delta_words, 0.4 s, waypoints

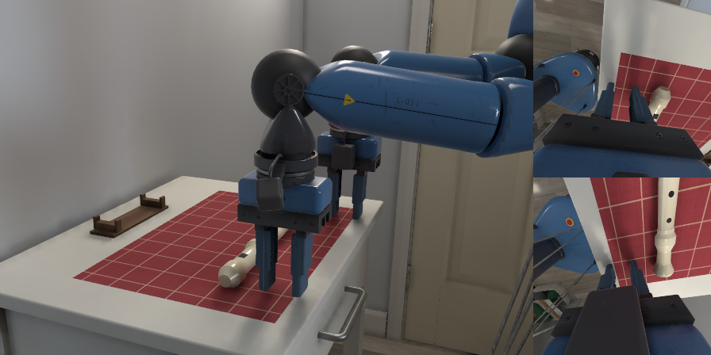R 133 292 843, 0 100 1, -93 -1 38, 29. L 22 286 572, 0 100 0, -92 0 38, 29. Base. Camera 307, 0 27 96, 100 -1 0

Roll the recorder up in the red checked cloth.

R down 4 tipaway 0 L down 11 ccw 1 B500500500
